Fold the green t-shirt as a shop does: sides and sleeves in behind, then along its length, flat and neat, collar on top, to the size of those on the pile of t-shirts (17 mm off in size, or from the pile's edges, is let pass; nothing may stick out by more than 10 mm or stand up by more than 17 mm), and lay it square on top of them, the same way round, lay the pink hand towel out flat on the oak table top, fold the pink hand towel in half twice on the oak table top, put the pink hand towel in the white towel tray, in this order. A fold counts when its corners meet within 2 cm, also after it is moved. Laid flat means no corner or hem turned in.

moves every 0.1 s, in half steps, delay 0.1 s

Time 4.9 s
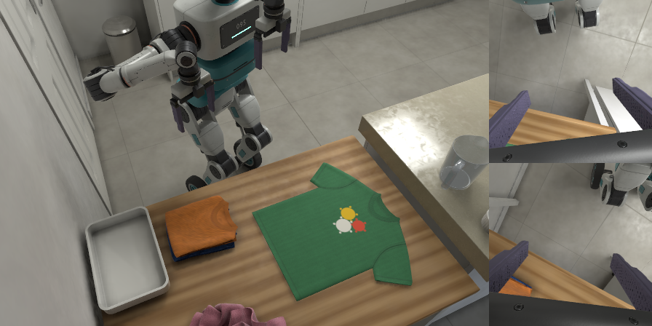C551 R451739489500600500570500572128e381697487 L517718545500600500570500572128e570661597

hold
B500500497
B501500488
B503500476
R498500500 B505500463
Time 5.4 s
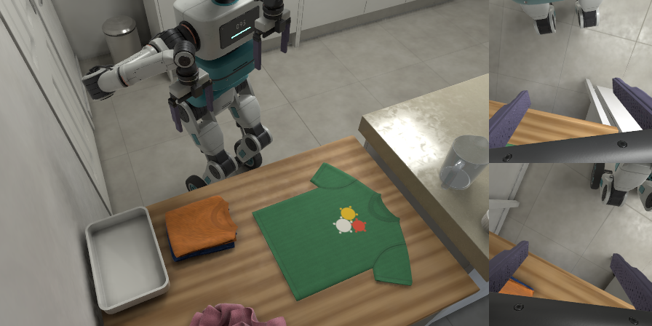C551 R449739489500600500571500570128e379697488 L516718543500600500571500570128e570661596

B506500453
L498500498 B507500444
B508499436
R498500500 B509499429
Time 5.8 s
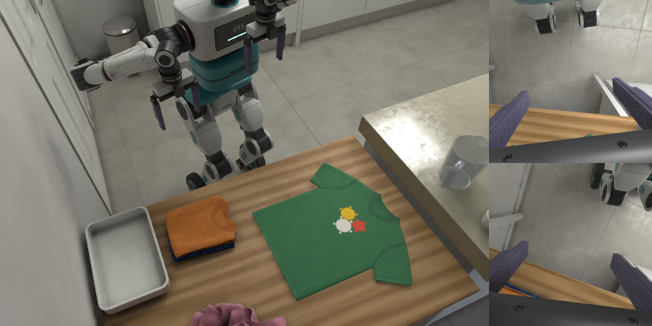C551 R434739490500600500581500558128e367697498 L509718534500600500581500558128e570661579

B509499425
B509500424
B509500424
B509499425
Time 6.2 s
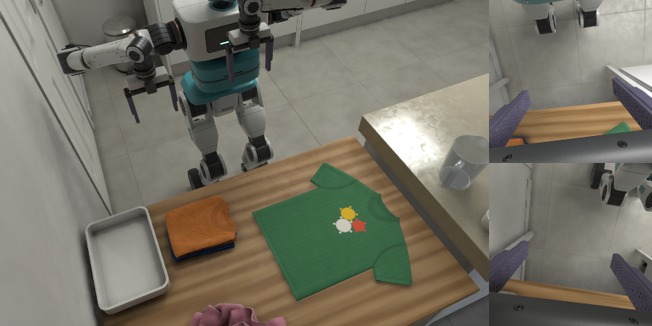C551 R413739497500600500592500539128e349698519 L496718522500600500592500539128e566661553

B509499429
B508499435
B507500442
B506500451
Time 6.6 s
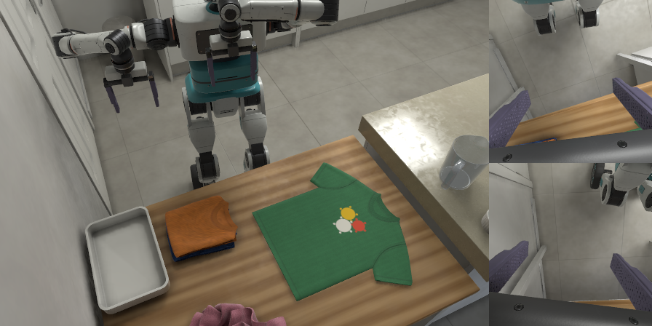C551 R393739508500600500599500516128e335698548 L480718513500600500599500516128e553661525

B505500461
R502500499 B503500473
L503500501 B502500485
R502500499 B503500496
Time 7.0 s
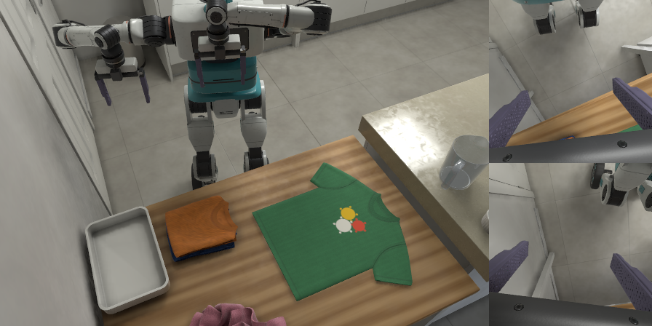C551 R387739513500600500600500508128e333698557 L473718511500600500600500508128e548661517

B512500500
B527500500
B542500499
B552500499
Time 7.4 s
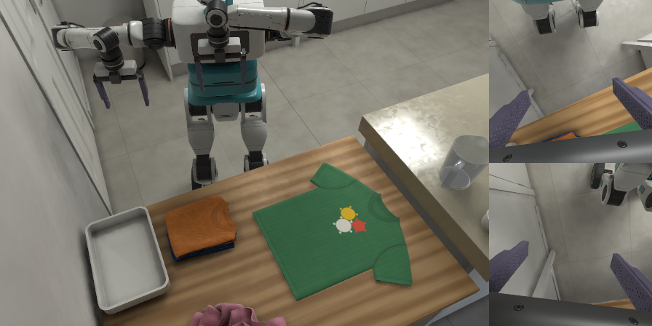C551 R387738506500600500600500508128e333697553 L474717504500600500600500508128e548661510

B557500499
B558500499
B556500499
B549500499
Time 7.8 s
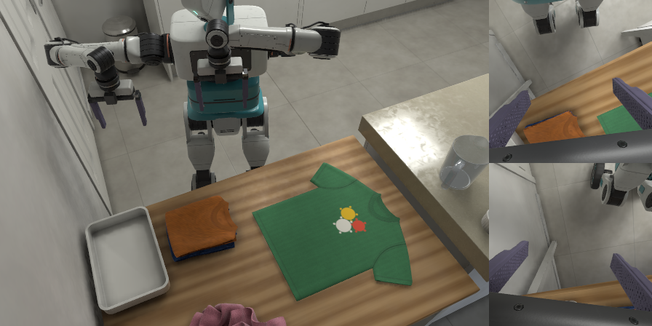C551 R389739481500600500600500507128e335697529 L476718479500600500600500507128e550661486

B538500499
B524500499
B510500501
B505500510
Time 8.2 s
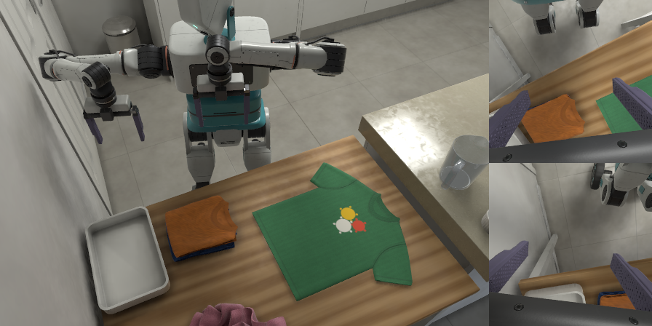C551 R390739466500600501600500507128e336697512 L477718463500600500600500507128e551662469

B509500525
R503500496 B518500542
B525501556
B528502563
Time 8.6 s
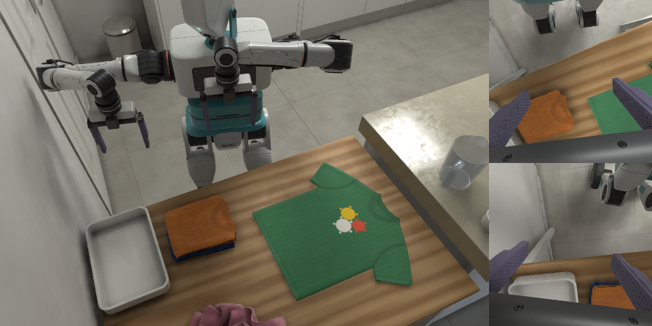C551 R398739454500600500599500516128e339697498 L484718459500600500599500516128e556661470

R502500499 L503500501 B528502564
B526501559
B522501549
B515501534
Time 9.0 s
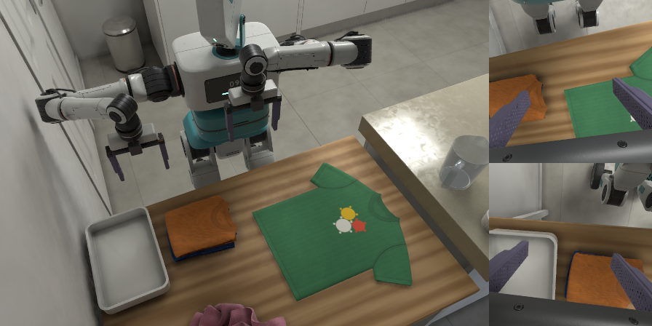C551 R417739430500600500594500534128e351697462 L501718451500600500594500534128e570662476

B507500516
R497498505 L496498503
L496498501
hold
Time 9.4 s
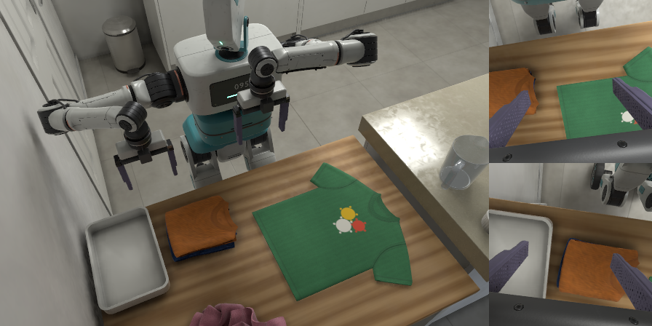C551 R422739425500600500592500538128e356697451 L505717450500600500592500538128e574662478

hold
hold
hold
E506502
E527508
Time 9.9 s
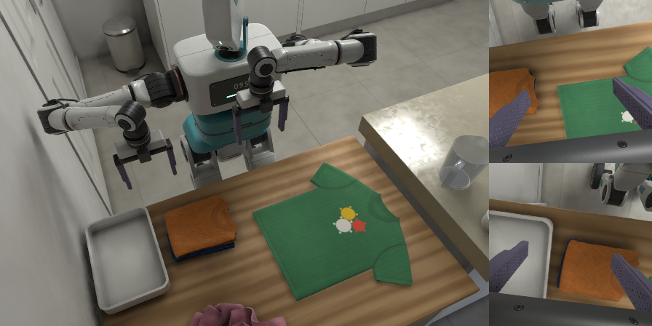C551 R422739425500600500592500538128e356697451 L505717450500600500592500538128e574661478

E558517
E588525
E603529
E597527
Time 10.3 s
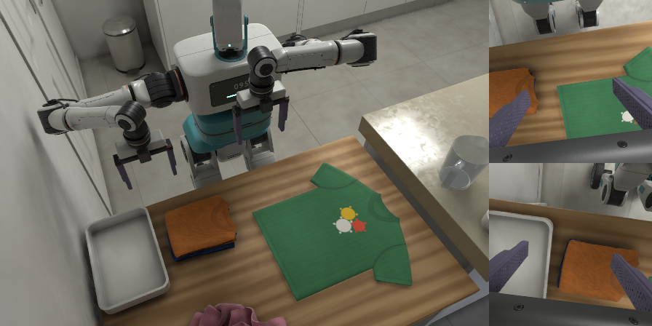C551 R422739425500600500592500538128e356697451 L505718450500600500592500538128e574661478

E570520
hold
hold
hold
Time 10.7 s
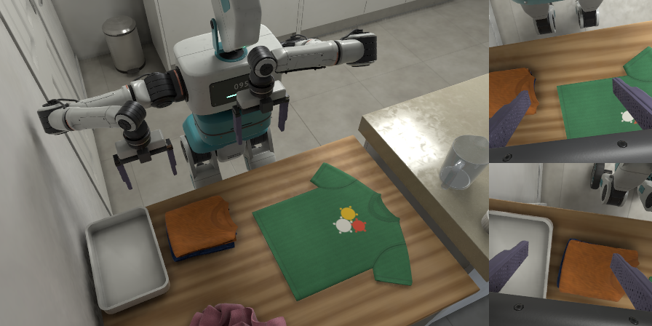C551 R422739425500600500592500538128e356697451 L505718450500600500592500538128e574661478

hold
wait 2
R502500501 L502500501
R510502498500506500500 L511504500500494500500
R521506496500512500493 L526510500500488500493
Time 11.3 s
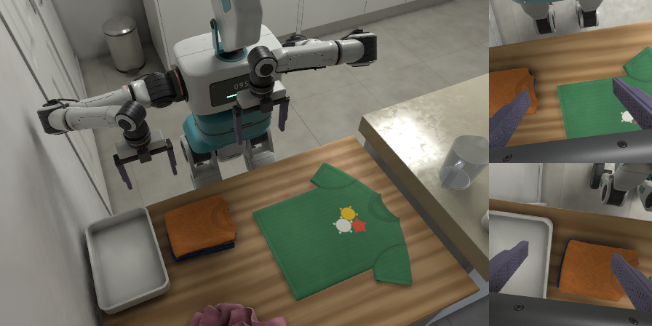C551 R422739425500600500593500538128e356697451 L505718450500600500592500539128e574662478

R535508495500518500500 L544516499500482500500
R546510493500522500487 L557520498500476500487
R554512490500526500500 L566524497500472500500
R558512490500530500481 L571526497500470500494
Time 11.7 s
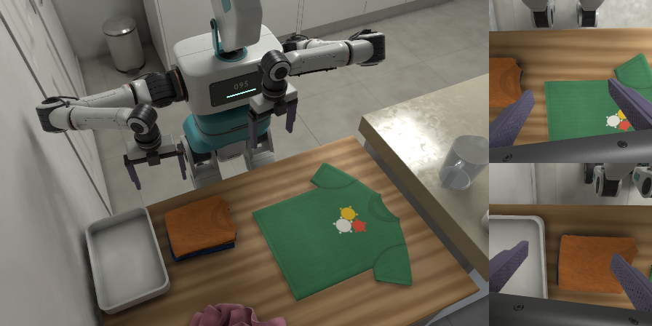C551 R431741424499600500597501524122e360690446 L515721450500600500585500552115e581664482

R558512490501530498500 L572526497500470500500e549516540
R558514490499530497494 L572524497500470500494
R558514491498530499500e548454468 L572524499501470498500
R560512490500530500495e553456466 L572526497501470498495
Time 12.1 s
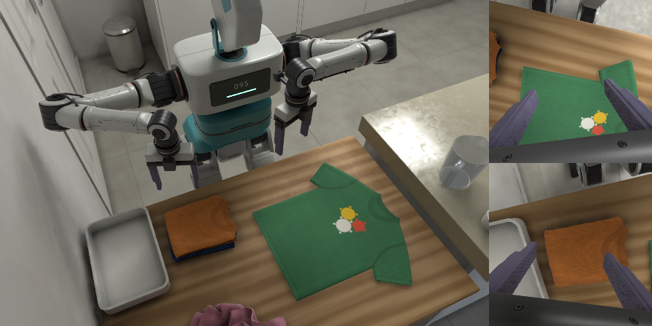C551 R443744421499600500600501501103e369680438 L531727449499600500571501570103e592668490

R560512490501530498500e554462468 L572526497500470500500
R558514490499530497494 L572526497500468500494
R558514490499530497500 L572524497501468498500
R558512490499530497494 L572524497501470498494
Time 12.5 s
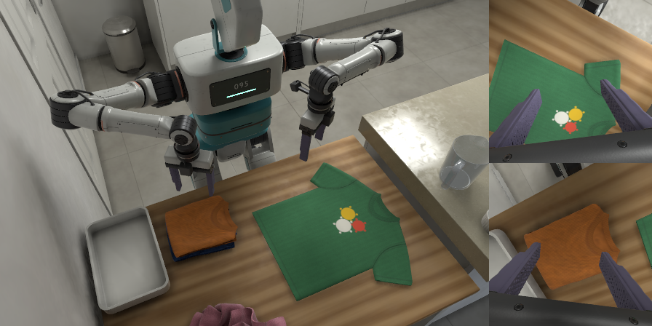C551 R456747419499600500598501478092e381671431 L547733449499600500552500585092e601674499

R558516490500530500500 L570528499500470500500
R560518490500530500494 L568532498500470500494
R560522490499530497500e563482478 L566536497500470500500e518518535
R558524490499530497494 L564540498499470497494
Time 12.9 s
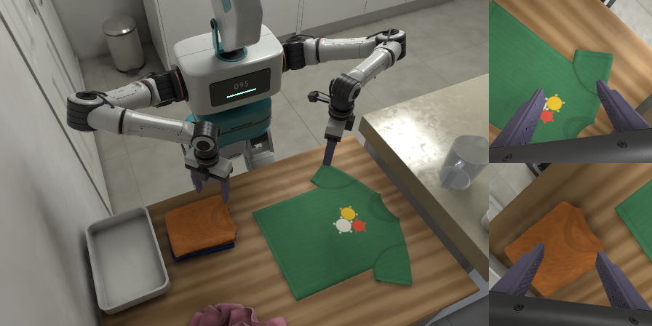C551 R469750417499600500590501456080e395667424 L562739448499600500532500595080e607679507

R558528490500530500500 L561542499499470497500
R558530490500530500493 L559546498500468500493
R561534488499530497500 L557550498500468500500
R559536488499530497494 L555552499500470500494
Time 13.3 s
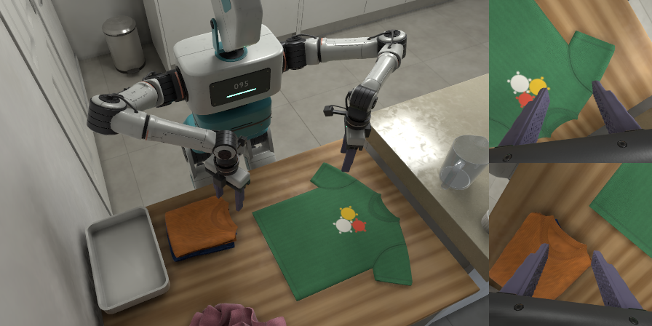C551 R482757415499600500577501437067e410665420 L575749448499600500508500600067e610684514

R558538490498530499500 L552556500500470500500
R560542490500530500493e570510492 L551558497498470499493
R560544490501530498500 L550560499499470497500
R558542490499530497495 L549560501501470498495e504516510
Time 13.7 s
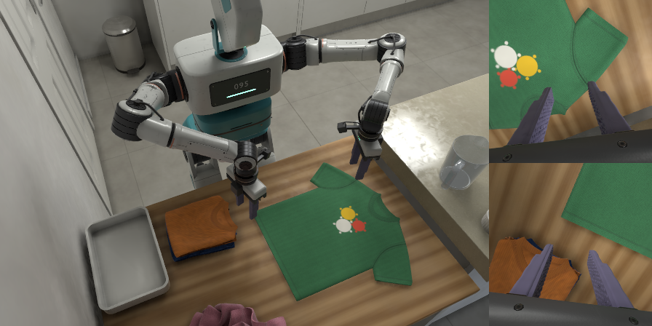C551 R495766412499600500561501421054e425667417 L587761448500600500486500599054e612690518

R556540491498528499500 L546556499500472500500
R551538491500526500497 L542552498498474499497
R540530493500520500500 L533540499498480499500
R526520494499514497500 L522526500500486500500
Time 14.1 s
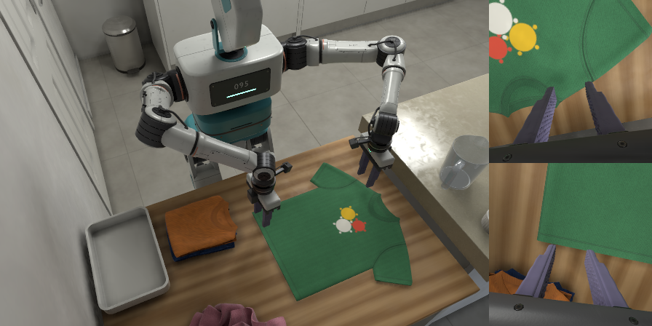C551 R507774410499600501543501410046e439673416 L596773448500600500466500594046e613694520

R514508497 L511512500500492500500
L503504499
R500500500500500500500
L500500500
hold
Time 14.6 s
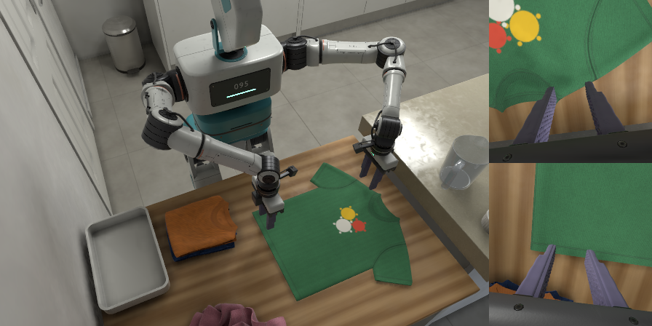C551 R509776410500600500539500408046e442675416 L599776448500600500461500592046e613696520

R500506500 L500506500
R500514500 L498514499
R500524500 L497526501
R499532502 L497532501
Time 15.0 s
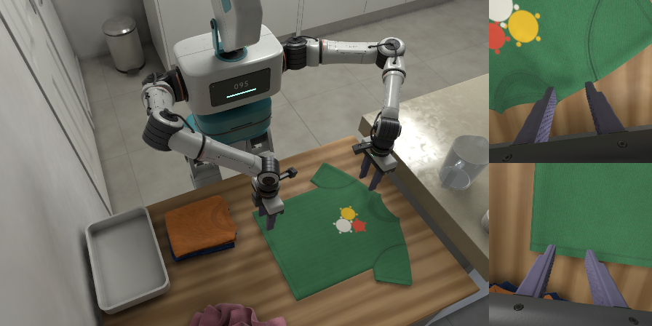C551 R509778410500600500539500408046e443675416 L598778447500600500461500592046e613696520

R499536502 L497534501
R497534501 L500534500
R497526501 L500528500
R499518502 L498518499
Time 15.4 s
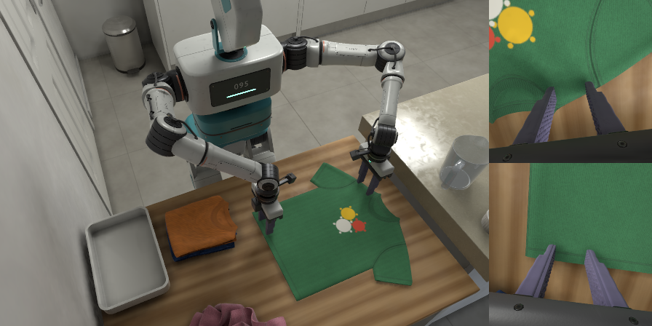C551 R509785410500600500539500408046e444679415 L598785448500600500461500592046e613698519

R500510500 L497510501
hold
hold
hold
R500502500 L501502498
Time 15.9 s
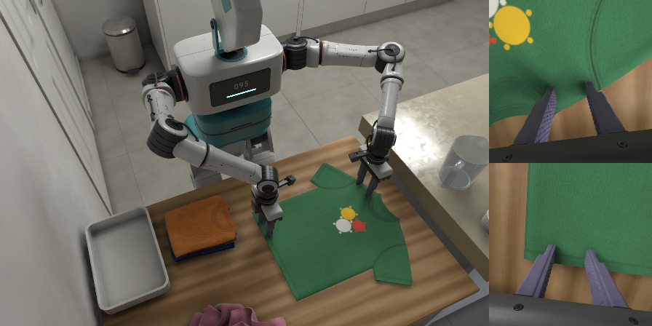C551 R509787410500600500539500408046e445681414 L598787448500600500461500592046e613699519

R500504500 L501504498
R500504500 L500504500
hold
hold
R500506500 L502504501
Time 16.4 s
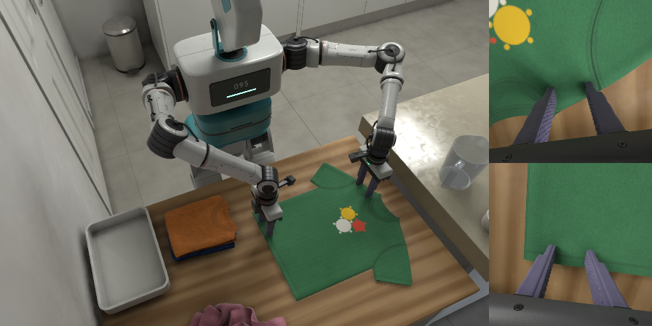C551 R509787410500600500539500408046e445681414 L598788448500600500461500592046e613700518

R500508500 L500506500
L500506500
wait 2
R500506500500500500495 L502504501500500500495
R500506500500500500490 L502504501500500500490
hold
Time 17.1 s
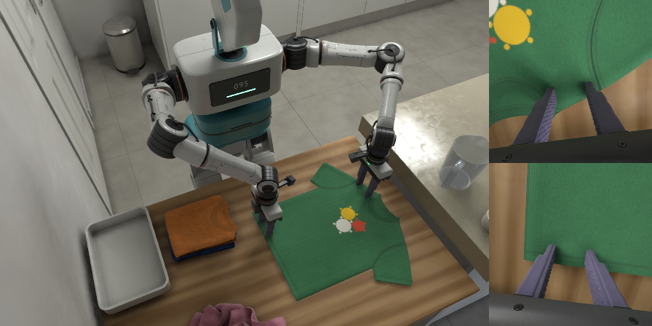C551 R509788410500600500539500408046e445681414 L598788448500600499461500592046e613700519

hold
hold
R500504500500500500496 L500504500503500499496
hold
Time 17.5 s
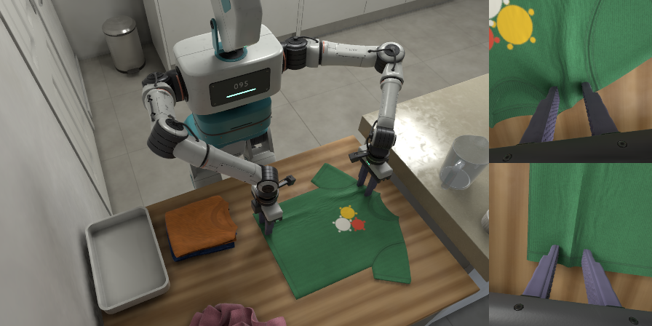C551 R509788410500600500539500408032e445681414 L598788448500600499461500592032e613700519

L499504502500500500500
hold
R500506500500500500495 L500504500500500500495
hold
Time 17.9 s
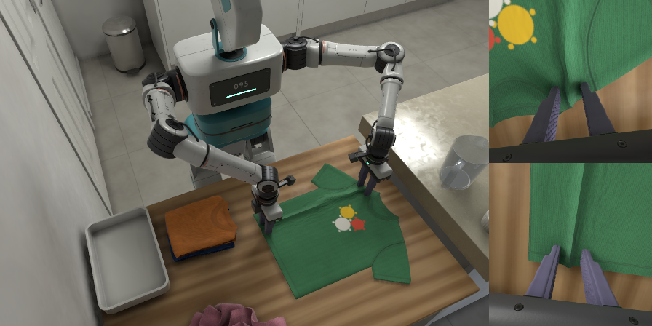C551 R509788410500600500539500408027e445681414 L598788448500600499461501592027e613700519

hold
hold
R498506499500500500495 L500504500502500501496
hold
hold
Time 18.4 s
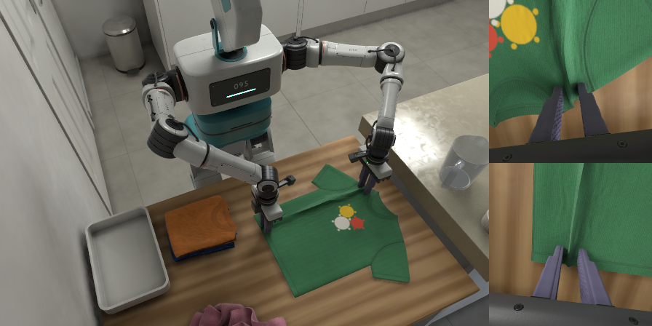C551 R509788410500600500539499408023e445681414 L598788448500600500461500592023e613700518

L499504502500500500500
hold
hold
hold
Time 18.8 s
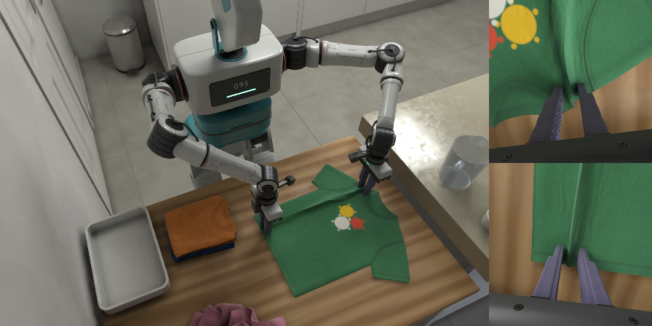C551 R509788410500600500539499408023e445681414 L598788448500600500461500592023e613700518

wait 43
R498506499502500501496 L500504500500500500495
hold
R498506499500500500496
hold
R499506502499500502497
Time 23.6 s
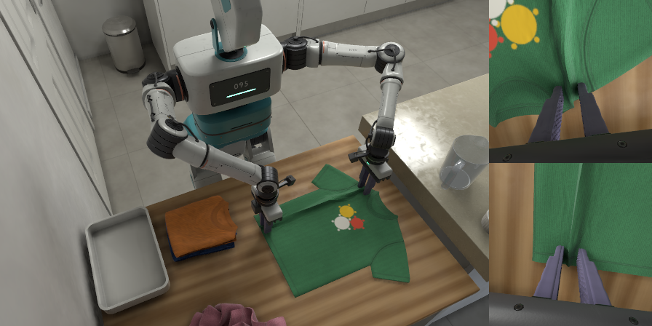C551 R509788410500600500539500408019e445681414 L598788448500600499461501592018e613700519

hold
R498506499500500500497 L501504503502500501495
hold
L500504500
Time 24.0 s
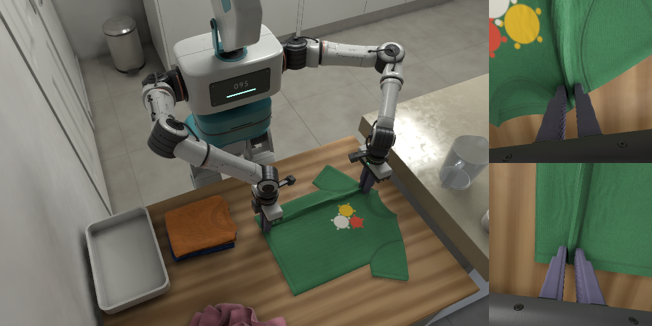C551 R509788410500600499539499408014e445681414 L598788448500600500461500592013e613700519

hold
R498506499502500501496 L500504500500500500496
hold
hold
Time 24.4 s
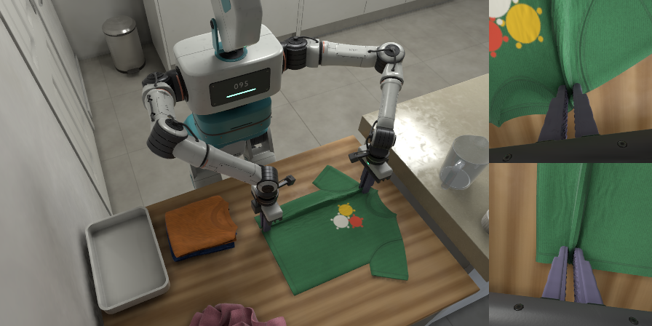C551 R509788410500600500539500408010e445681414 L598788448500600499461500592009e613700519

hold
R500506500499500502497 L502504501500500500497
hold
R498506499500500500500
hold
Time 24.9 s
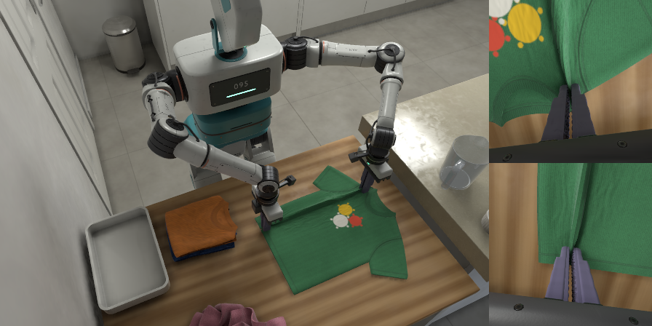C551 R509788410500600500539500408005e445681414 L598788448500600499461501592005e613700519

hold
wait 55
R498498499 L499496502
R498488499 L500486500
R500474500 L501474498
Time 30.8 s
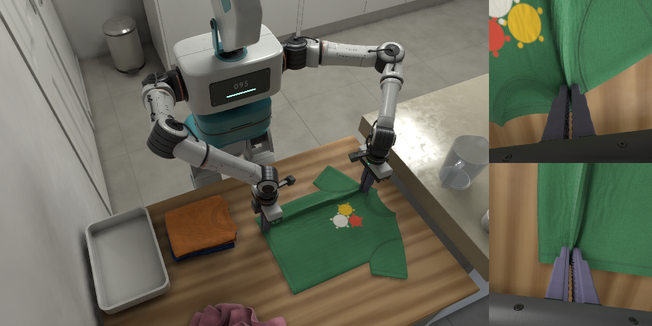C551 R509787410500600500539500408005e445680414 L598787448500600499461500592005e613699519

R502462496 L502462496
R503456493 L503458493e498482495
R505456489 L505456489e497476492
R506456485 L507456488e497480492
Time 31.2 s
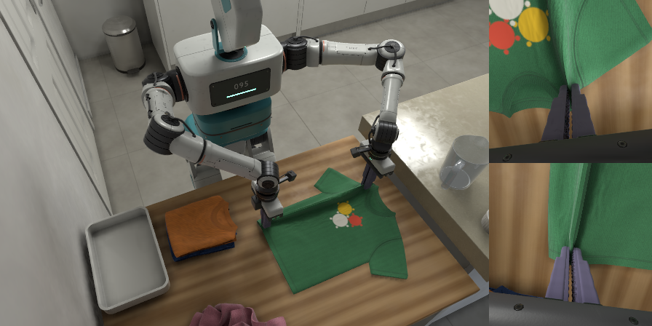C551 R509780409500600500539500408005e443677415 L598780447500600499461501592005e613697519

R506456485 L508456486
R507456483e499480508 L507456483
R508456482 L507456483
R507456483 L507456483
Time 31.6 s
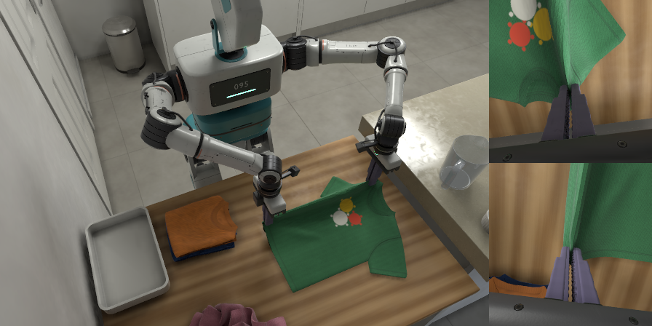C551 R511770406500600500539500408005e442674416 L600770444500600499461501592005e613693518

R507456483 L508456482
R508458482 L508456482
R508458482 L507458483
R507456483 L507456483
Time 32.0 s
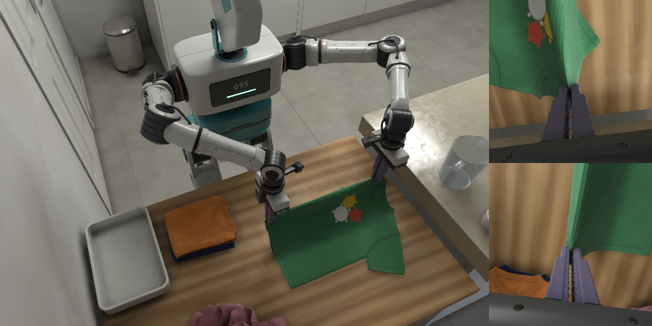C551 R512761402500600500539500408005e442671417 L601761440500600499461500592005e611690515

R507456483 L509456484
R507456483 L509458482
R507458483 L508458482
R507460483 L507458483
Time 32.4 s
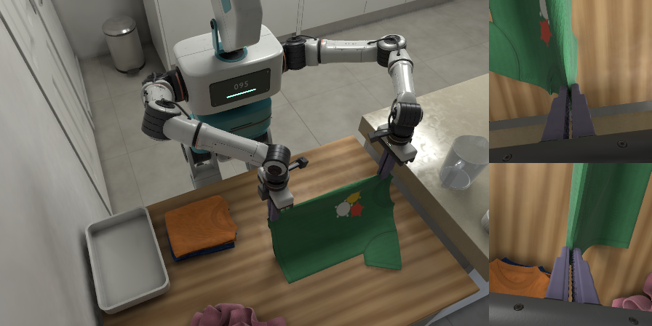C551 R514751399500600500539500408005e443669419 L603751436500600499461500592005e610687511

R507464483 L505464487
R503472486 L505472489
R503480493 L504480491
R502490496 L502490496
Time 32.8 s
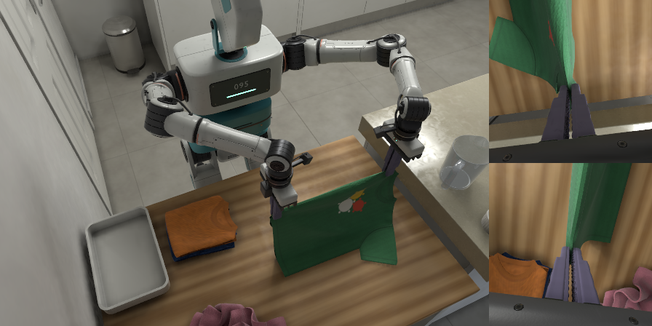C551 R515743395500600500539500408005e444668420 L604743433500600499461500592005e608684508

hold
L502500501
hold
L500500500
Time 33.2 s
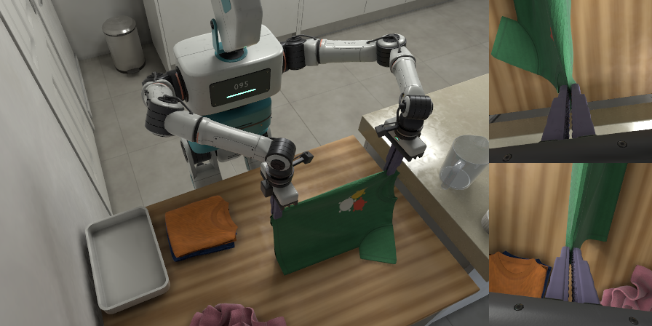C551 R515742395500600500539500408005e445667420 L604742433500600499461500592005e608684508

hold
hold
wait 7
R498504504 L499506502
R497512507498500499500 L498514506
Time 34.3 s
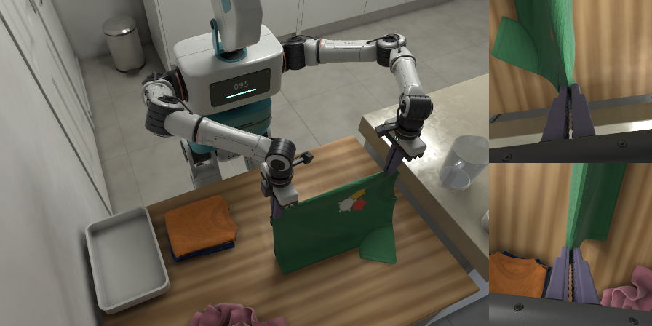C551 R515742395500600500539500408005e445667420 L604742433500600499461501592005e608684508

R496522509e493494501 L497522512498500499500
R495528513498500499500 L497526514
R493530517496500498500 L494530515496498498500
R491530516494500498500 L492532518496500498500
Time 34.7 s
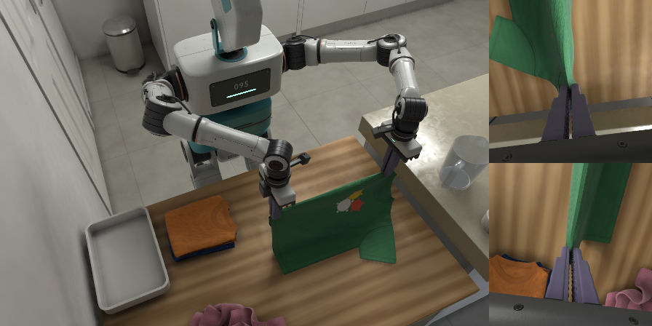C551 R514747397501600498539498408005e443667420 L604747435500600498461502592005e609686510

R490530520494500498500 L491530522494500498500e509506530
R491528522496500498500 L491528522494500498500
R490526524494500498500 L490526524494500498500
R489526526494500498500 L489526526494500498500
